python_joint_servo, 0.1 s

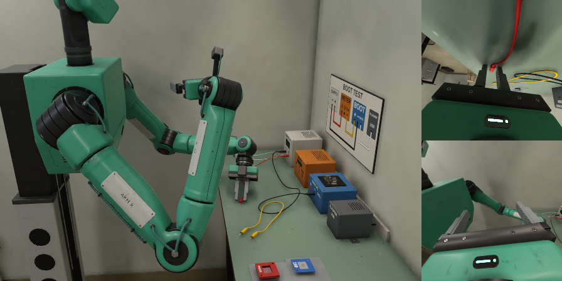R joints 41 21 -6 127 -60 82 -20, 384 -89 1319, -31 95 -7, 95 31 -1, 110. L joints 30 27 -36 87 77 -86 -76, 553 114 836, -18 -62 -76, 95 -30 2, 22. Torso joints 710. Base. Camera 363 -1129 1530, 6 94 -34, 100 -7 -2
right.servo_j([0.711, 0.369, -0.109, 2.213, -1.048, 1.433, -0.345])
right.gripper.move(0.110)
left.servo_j([0.521, 0.470, -0.634, 1.520, 1.346, -1.509, -1.328])
left.gripper.move(0.022)
torso.move(0.710)
base.move(0.000, 0.000, 0.000)

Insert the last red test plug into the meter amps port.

right.servo_j([0.711, 0.368, -0.109, 2.212, -1.048, 1.434, -0.345])
left.servo_j([0.522, 0.469, -0.634, 1.518, 1.344, -1.507, -1.330])
left.gripper.move(0.000)
